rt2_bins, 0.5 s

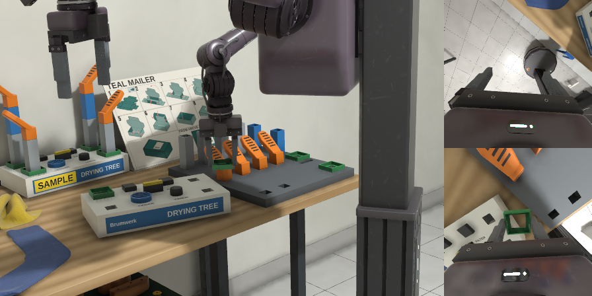R 360 -275 107, -1 0 -100, -94 -34 1, 53. L 335 387 433, 0 0 -100, 0 -100 0, 110. Base. Camera -279 1340 616, 36 -90 -26, -93 -36 -4

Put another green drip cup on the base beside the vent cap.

0 180 208 136 128 128 161 143 128 128 128 128 128 128 0 128 128 128
